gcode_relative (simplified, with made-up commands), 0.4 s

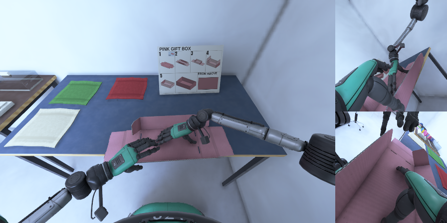R 415 -50 -5, -5 0 -100, 0 100 0, 96, tips 17 -37 105, 26 140 102, 5 151 105, -17 141 102, -31 125 84. L 306 76 90, 40 -58 -71, -41 58 -70, 96, tips 15 12 123, 21 -105 125, 4 -106 126, -13 -107 122, -28 -104 102. Base. Head 0 44. Camera 111 0 575, 67 0 -74, 0 -100 0

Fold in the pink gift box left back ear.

T2 G91 G1 X14.2 Y1.3 Z8.4
